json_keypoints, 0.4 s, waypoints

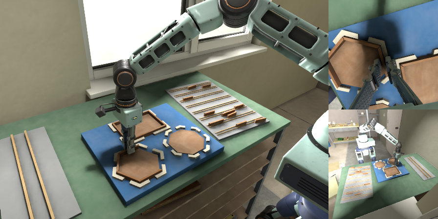R 527 316 55, 0 0 -100, 100 -9 0, 15. Base. Camera -1 645 620, 61 -57 -55, -66 -75 4
{"arm": {"points": [526.7, 317.0, 174.9, 509.7, 318.0, 54.8, 544.4, 315.0, 54.9]}, "base": [0.0, 0.0, 0.000]}

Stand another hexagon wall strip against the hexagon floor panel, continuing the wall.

{"arm": {"points": [526.4, 317.0, 178.9, 508.6, 318.0, 58.8, 545.5, 315.0, 59.0]}, "base": [0.0, 0.1, 0.000]}
